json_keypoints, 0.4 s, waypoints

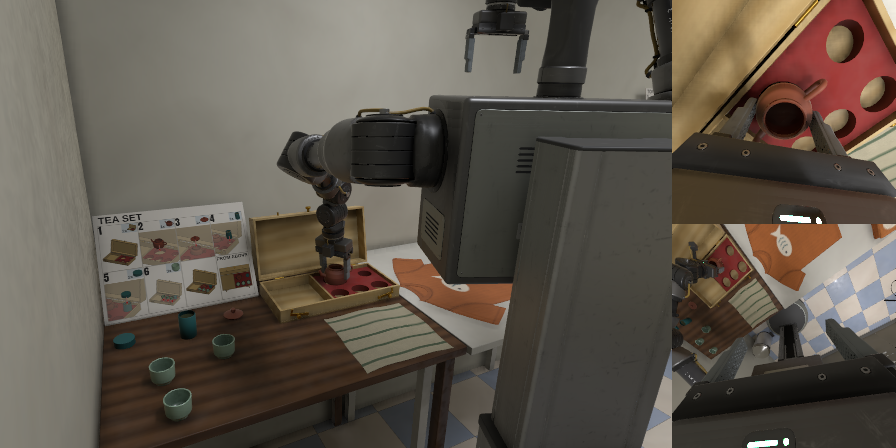R 453 -65 672, 0 0 -100, 0 -100 0, 110. L 642 287 56, 11 -8 -99, -57 -82 0, 73. Base. Camera -597 385 619, 95 -7 -31, -7 -100 2
{"right": {"points": [453.1, -65.1, 792.4, 453.0, -0.2, 672.3, 453.1, -130.2, 672.4]}, "left": {"points": [628.2, 296.6, 175.2, 615.2, 249.2, 56.3, 668.1, 325.5, 56.3]}, "base": [0.0, 0.0, 0.000]}

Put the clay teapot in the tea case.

{"right": {"points": [452.3, -65.3, 792.6, 452.3, -0.3, 672.6, 452.3, -130.3, 672.6]}, "left": {"points": [626.9, 296.4, 162.2, 611.3, 245.0, 43.2, 669.8, 329.5, 43.5]}}
